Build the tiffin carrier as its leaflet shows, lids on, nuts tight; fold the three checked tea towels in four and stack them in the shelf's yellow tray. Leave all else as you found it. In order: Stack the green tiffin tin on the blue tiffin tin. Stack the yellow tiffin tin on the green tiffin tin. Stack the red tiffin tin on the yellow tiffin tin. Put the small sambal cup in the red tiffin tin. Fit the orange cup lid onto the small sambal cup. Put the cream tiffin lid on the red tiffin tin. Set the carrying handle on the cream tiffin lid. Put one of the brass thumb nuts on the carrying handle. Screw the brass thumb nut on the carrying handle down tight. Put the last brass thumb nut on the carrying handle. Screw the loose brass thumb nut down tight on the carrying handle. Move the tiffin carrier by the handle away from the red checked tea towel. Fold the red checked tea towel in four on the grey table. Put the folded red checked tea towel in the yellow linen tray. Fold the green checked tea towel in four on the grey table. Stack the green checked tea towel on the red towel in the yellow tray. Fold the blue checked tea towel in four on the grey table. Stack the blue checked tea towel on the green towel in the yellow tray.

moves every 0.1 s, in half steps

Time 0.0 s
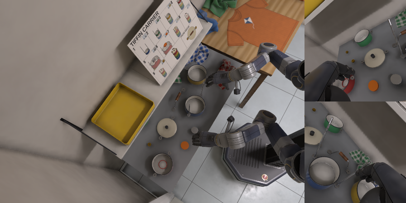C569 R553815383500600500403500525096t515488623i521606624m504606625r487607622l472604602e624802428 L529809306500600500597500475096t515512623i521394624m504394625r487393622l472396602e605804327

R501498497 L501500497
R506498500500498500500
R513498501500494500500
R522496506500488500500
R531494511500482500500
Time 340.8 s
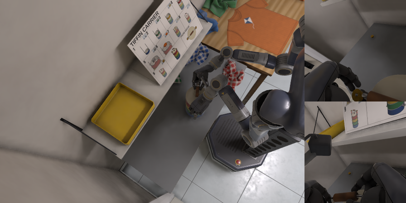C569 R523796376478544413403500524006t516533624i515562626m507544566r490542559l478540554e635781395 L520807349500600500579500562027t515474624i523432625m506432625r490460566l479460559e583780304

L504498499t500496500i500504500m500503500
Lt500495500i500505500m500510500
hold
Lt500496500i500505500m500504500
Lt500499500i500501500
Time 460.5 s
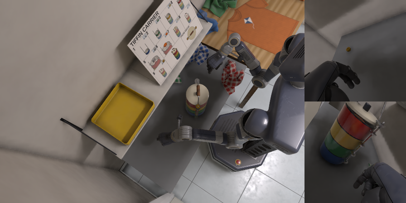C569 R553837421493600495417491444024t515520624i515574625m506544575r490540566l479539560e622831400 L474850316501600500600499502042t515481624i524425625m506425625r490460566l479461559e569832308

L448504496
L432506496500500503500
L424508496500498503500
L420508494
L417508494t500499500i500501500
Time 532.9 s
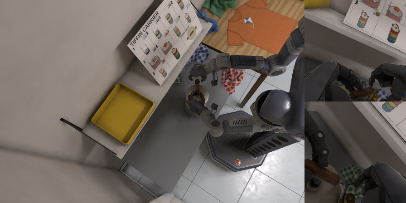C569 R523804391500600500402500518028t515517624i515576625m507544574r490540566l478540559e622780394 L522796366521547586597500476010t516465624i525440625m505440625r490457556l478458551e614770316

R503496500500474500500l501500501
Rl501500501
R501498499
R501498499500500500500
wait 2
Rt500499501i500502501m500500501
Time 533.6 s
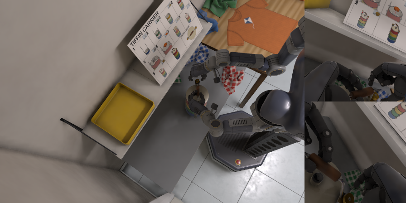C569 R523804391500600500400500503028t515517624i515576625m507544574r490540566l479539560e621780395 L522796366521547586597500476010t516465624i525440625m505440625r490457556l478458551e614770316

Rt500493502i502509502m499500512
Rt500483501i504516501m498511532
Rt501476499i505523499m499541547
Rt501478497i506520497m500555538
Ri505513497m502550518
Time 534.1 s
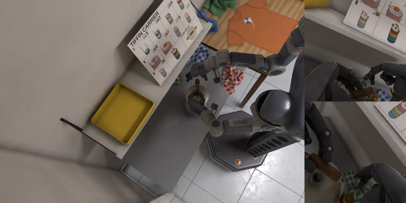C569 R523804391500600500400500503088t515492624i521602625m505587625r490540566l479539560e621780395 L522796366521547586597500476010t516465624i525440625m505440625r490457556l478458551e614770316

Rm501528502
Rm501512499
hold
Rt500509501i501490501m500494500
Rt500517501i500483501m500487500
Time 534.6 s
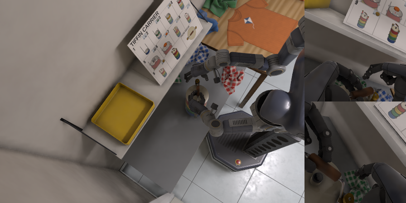C569 R523804391500600500400500503093t516493624i524600625m506602625r490540566l479539560e621780395 L522796366521547586597500476010t516465624i525440625m505440625r490457556l478458551e614770316

Ri500485501
Rt499512500i500486500m500488500
Rt499514500i500487500m500488500
Rt500514500i500487500m500488500
Rt500506500i500495500m500488500
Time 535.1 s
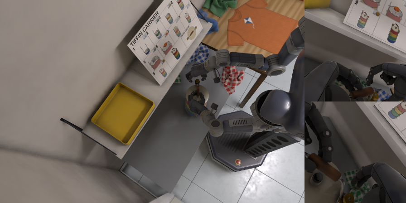C569 R523804391500600500400500503049t515516624i523577625m506582625r490540566l479539560e621780395 L522796366521547586597500476010t516465624i525440625m505440625r490457556l478458551e614770316

Rt500503500i500496500m500494500
Rt500502500m500495500
Rm500496500
Rm500498500
Rt500506499i500496500m500496499r500500498l500500498
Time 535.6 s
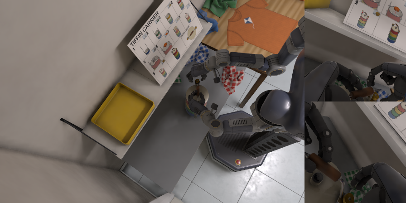C569 R523804391500600500400500503042t515518624i523575625m506575625r490540566l479539560e621780395 L522796366521547586597500476010t516465624i525440625m505440625r490457556l478458551e614770316

Rt500502500i500499500m500499500r500500501l500499500
Rt500506500i500497500m500497500r500500499l500500499
Rt500498500i500502500m500501500r500500501l500500501
Rt500498500m500501500
Ri500502500
R503500500500498500500i501500500
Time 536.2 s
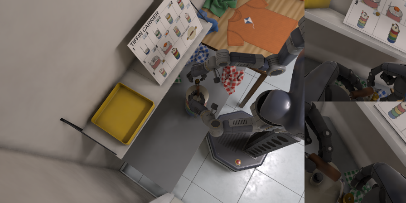C569 R523804391500600500400500503039t515520624i523574625m506574625r490540566l479539559e621780395 L522796366521547586597500476010t516465624i525440625m505440625r490457556l478458551e614770316

R504502499500494500500i500499500
R504502499500490500500i500501500
R504504499499486501500t500505500i499498500m500498500r500500499l500500499
R503506500499482501500t500503500i500497500m500497500r500500501l501500500
R503508497500480500500t500503500i500498500m500499500r499500500
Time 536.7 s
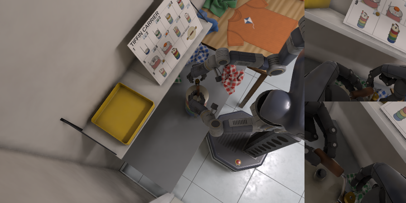C569 R523805391500600499400500492035t515523624i523573625m506573625r490540565l479539559e622780395 L522796366521547586597500476010t516465624i525440625m505440625r490457556l478458551e614770316

R503506497500478500500t500507499i500496500m500497500r500500498l500500498
R504506499500478500500t500501500i500499500m500499500r500499500l500500501
R504506499500480500500t500504500i500498500m500497500r500500499l500500499
R504504499500486500500t500499500m500500501r500500501l500500501
R504502499500490500500t500504500i500497500m500498500r500501499l500500499
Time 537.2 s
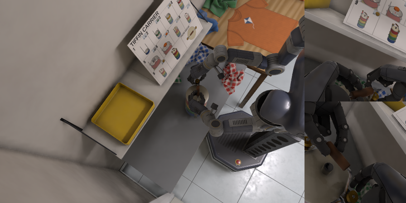C569 R524807391500600500403500474028t515527624i523570625m506570625r490540565l479539559e621780396 L522796366521547586597500476010t516465624i525440625m505440625r490457556l478458551e614770316

Rt500498500i500499500m500499500r500500501l500500501
Rm500499500
Ri500501500
hold
Rt500504500i500496500m500495500
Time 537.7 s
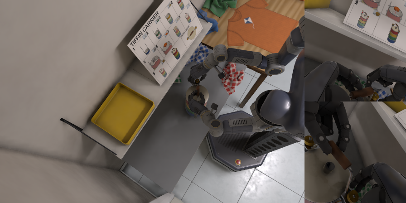C569 R524807391501600500404500472029t515525624i523569625m506569625r490540566l478539560e621780396 L522796366521547586597500476010t516465624i525440625m505440625r490457556l478458551e614770316

hold
Ri500496500m500495500
Rt500503500i500495500m500495500
Rt500503500m500495500
Rt500499500i500495500m500499499
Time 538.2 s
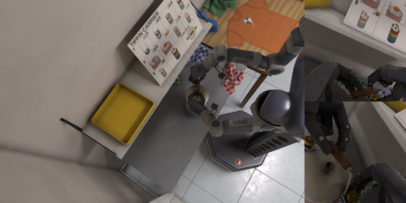C569 R524807391500600500404500472019t515528624i524561626m506563626r490540566l478539560e621780396 L522796366521547586597500476010t516465624i525440625m505441625r490457556l478458551e614770316

Rt500498500i500495500m500500499
Rt500501500i500499500m500498499
Rt501513497i499495498m500492498r500500499l501500499
Rt502521494i498492496m500489496r500500497l501500497
Rt501517495i499492497m500491496
Rt501519494i499491497m499489496r500500497
R501500499501506501500m499489495r500500497l501500498
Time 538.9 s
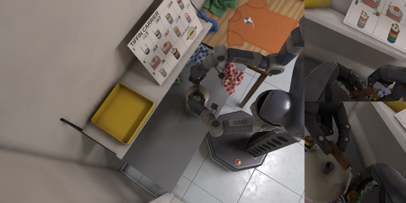C569 R524807391500600500404500473015t515530624i524559625m506561625r490540563l479539557e621780396 L522796366521547586597500476010t516465624i525440625m505441625r490457556l478458551e614770316

R501500499500526500500t501520493l501501498
R503498497500546500500r500500497l501501498
R503498497500556500500t503522492i498491497m500489495r500500497l500500498
R501498499500558500500m500488495l500500498
R500498500500558500500t507522492m499487494r500501497l500500498
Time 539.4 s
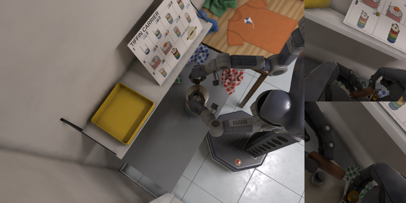C569 R524807391501600500402501518014t512531624i524559625m507562625r490540559l479540553e623780395 L522796366521547586597500476010t516465624i525440625m505440625r490457556l478458551e614770316

R501498499500556500500t508523491i497490496m499486493l500501498
R503498500500556500500t508524491
R503498500500558500500i497489496r500501499l500501499
R501498499500558500500t507525490m499485493r499501499l500501499
R501498499500552500500
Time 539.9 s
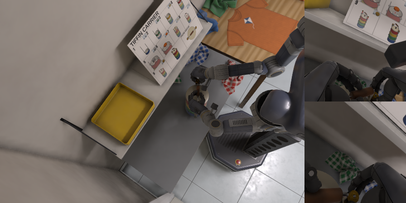C569 R524807391500600500424501565014t513531624i524559625m506561625r490541556l478541551e618779392 L522796366521547586597500476010t515465624i525440625m505440625r490457556l478458551e614770316

R501498499500532500500
Rt506526490i498488495r500502499
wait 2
Rt504518494i498491497m500490496
Rt501505499i499498499m500497499r500499500
Rt500499500i500501500m500501500
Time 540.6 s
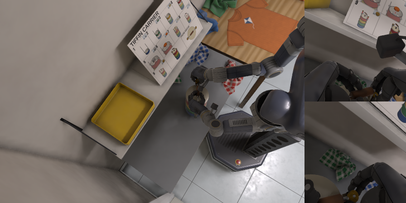C569 R524807391500600500430501572015t515530624i525560625m506561625r490543556l478542551e616778391 L522796366521547586597500476010t515465624i525440625m505441625r490457556l478458551e614770316

Rt500498500i500502500m500502500
Rt500497500i500503500m500503500
Rt500496500i500505500m500504500r500500501l500500501
Rt500496500i499507500m500505500r500500503l500499501
Rt500498500i499505500r500499503l501498505
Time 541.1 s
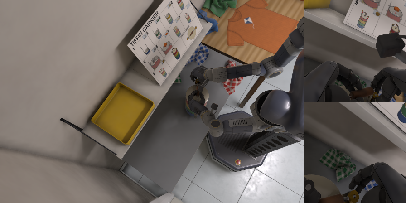C569 R524807391500600499430501572027t515526624i524567625m506567625r490542557l478541552e616778391 L522796366521547586597500476010t515465624i525440625m505441625r490457556l478458551e614770316

Rm501502500r500498507l500499504
Rr500500504l500499503
R503500500501496501500r500500503l501498503
R503498500501482501500r500500502l501499503
R503498500500468500500r500500502 Lt501483494i497508498m500513493
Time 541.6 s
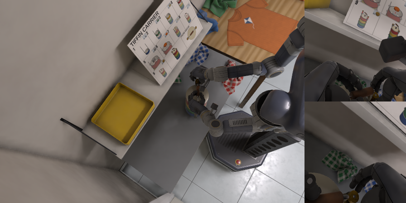C569 R524807391500600500424500565028t515525624i524568625m507568625r490541563l479539558e617779391 L522796366521547586597500476010t515465624i525440625m505441625r490457556l478458551e614770316

R503498500500454500500r500500502
R503500500500442500500r500500502l500500502
R503500500500438500500
R503498500499438501500
R501498499499438501500
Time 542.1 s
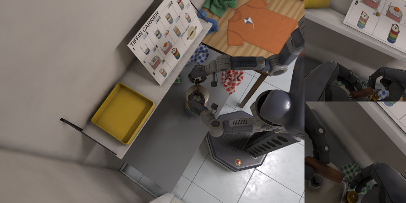C569 R524807391500600499401500516028t515525624i524568625m507568625r490541566l479539560e623780395 L522795366521547586597500476011t515466624i523440625m506441625r490457556l478458551e614770316

R503500500501438501500
R503500500501438501500
R501498499500444500500
R501498499500468500500
R504498499500490500500
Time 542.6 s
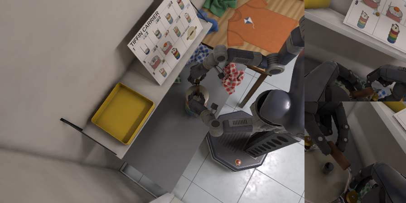C569 R524807391500600500404500473028t515525624i524568625m507568625r490541566l479539560e621780396 L522796366521547586597500476011t515466624i523440625m506441625r490457556l478458551e614770316

R504500499500498500500
Rt500504500i500496500m500495500
R501498499
Rm500495500
Rt500499500i500496500m500495500
Ri500496500m500495500
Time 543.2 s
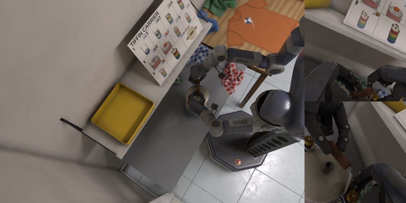C569 R524807391500600499404500472021t515528624i524564625m507563625r490541566l479539560e621780396 L522795366521547586597500476011t515466624i523440625m506441625r490457556l478458551e614770316

Ri500496500m500497500
Ri500496500m500500499
Ri500496500
Rt501502500i499500500m500498499
Rt501512497i499496498m499493498r500500499l500501498
Rt502517496i499493497m499491497r500500497l501500497
Rt501514496l501501497
Rt501515496i499493498m500491497r500500497l501501497
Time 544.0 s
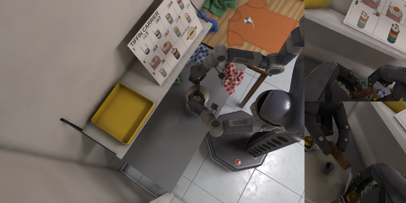C569 R524807391500600499404500472016t515529624i524559625m506560625r490541563l479539557e621780396 L522795366521547586597500476011t515466624i523440625m506441625r490457556l478458551e614770316

Rt501518494i498492497m500490495r500500497
R503500500500506500500i498491497m500489495l500500498
R503500500500526500500t501520494i498490497m499488495r500500497l500500498
R504498499500546500500l500500498
R504498499500556500500t502521494r500501497l500501498
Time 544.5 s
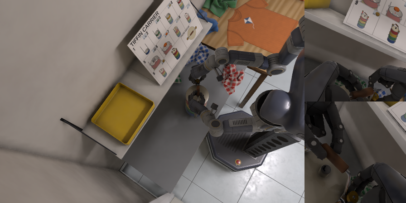C569 R524807391500600499400500490015t514529624i524558625m506560625r490541559l479540554e623780396 L522796366521547586597500476011t515466624i523440625m506441625r490457556l478458551e614770316

R503500500500558500500t503521493m499487494l500501498
R501500499500556500500t503522493m499486494r500501498l500501498
R501500499500556500500i498490496r499501498
R501500499500558500500t504523492l500501499
R503500500500558500500m500486493r499501499e475494482
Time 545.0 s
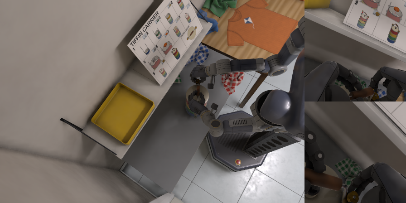C569 R524807391500600500410500543015t513529624i524558625m506560626r490542556l478541551e622780394 L522796366521547586597500476011t515466624i523440625m506441625r490457556l478458551e614770316

R501498499500558500500t504525491m500485493
R503498497500552500500t506526490i498490496
R503498497500530500500t506523492i498492497m499485493
Rt506524492i498491497
Rt505525491i498490496m498484492
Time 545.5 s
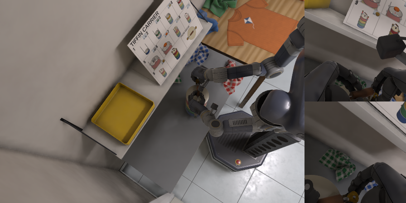C569 R524807391500600500430500572015t513529624i523558625m507560626r490543556l478542551e616778390 L522796366521547586597500476011t515466624i523440625m506441625r490457556l478458551e614770316

Rt505527490i498489496m498483492
Rt504519494i498492497m499488495
Rt501506499i499498500m502496499
Rt500499500i500501500m502501500
R501500499t500498500i500502500m501502500
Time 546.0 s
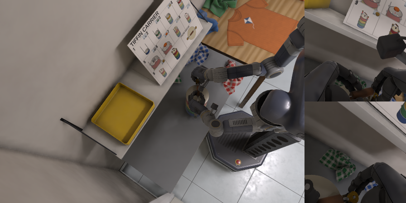C569 R524807391500600500430500571017t513528624i523559625m506561626r490543556l478542551e616778390 L522795366521547586597500476011t515466624i523440625m506441625r490457556l478458551e614770316

Rt500497499i500503499m500503499
Rt501496500i500505500m500505500
Rt501496500i500507500m500508499r500498503l500500503
Rt501499501m500505500r500498506l501498505
Rt501501500i500504500r500499504l501497505
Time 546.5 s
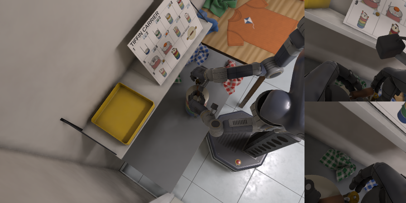C569 R524807391500600500430500571028t514524624i523565625m506568625r490541558l478542552e616778390 L522795366521547586597500476011t515466624i523440625m506441625r490457556l478458551e614770316

Rm500499500r500500502l501498504
R503498500500498500500t501501500r500500502l500500503
R503498500500484500500l500500502
R503500500500468500500r500500502l500500502
R503500500500452500500r500500502
